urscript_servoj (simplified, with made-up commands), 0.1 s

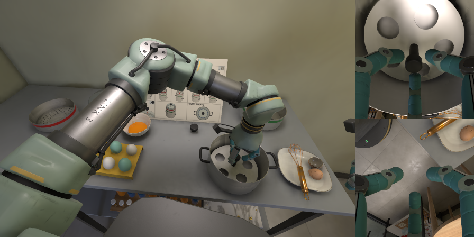R joints 134 70 -121 127 -108 111 -97, 351 -348 217, 0 0 -100, 41 -91 0, 36, tips 0 -26 146, 22 13 147, -22 13 147. L joints 101 -5 -110 85 -101 84 90, 448 -111 88, 0 0 -100, 88 47 -1, 33, tips 0 24 147, 21 -12 146, -22 -12 147. Torso joints 377. Base. Head 14 44. Camera 105 17 566, 69 17 -70, 24 -97 0
right: servoj([2.3377, 1.2225, -2.1057, 2.2200, -1.8857, 1.9297, -1.6894])
right: rq_move(191)
right: set_thumb([0.000, -0.026, 0.146])
right: set_index([0.022, 0.013, 0.147])
right: set_middle([-0.022, 0.013, 0.147])
left: servoj([1.7638, -0.0946, -1.9128, 1.4773, -1.7541, 1.4631, 1.5703])
left: rq_move(196)
left: set_thumb([0.000, 0.024, 0.147])
left: set_index([0.021, -0.012, 0.146])
left: set_middle([-0.022, -0.012, 0.147])
set_torso([0.377])
set_base([0.000, 0.000, 0.0000])
set_head([0.2433, 0.7687])

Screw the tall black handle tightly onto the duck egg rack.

right: set_thumb([0.000, -0.025, 0.146])
right: set_index([0.022, 0.013, 0.146])
right: set_middle([-0.022, 0.013, 0.146])
left: servoj([1.7455, -0.0860, -1.8877, 1.4851, -1.7913, 1.4907, 2.1387])
left: set_thumb([0.000, 0.025, 0.147])
set_base([0.000, 0.000, -0.0002])
